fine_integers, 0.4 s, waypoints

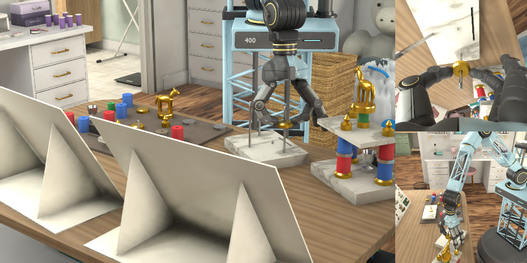R 756 50 108, 14 3 -99, -26 97 0, 33, tips 0 -29 158, 30 95 176, 0 27 160, -30 95 176. Camera 2351 0 659, -94 -10 -34, -10 99 -2
75556,4974,10782,-3865,29700,213,3321,0,-2948,15791,3034,9461,17621,0,2703,16048,-3034,9461,17620

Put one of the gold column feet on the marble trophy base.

75473,4796,7073,-3552,27122,673,1659,0,-1520,15106,3034,9513,17582,0,736,15222,-3034,9514,17581
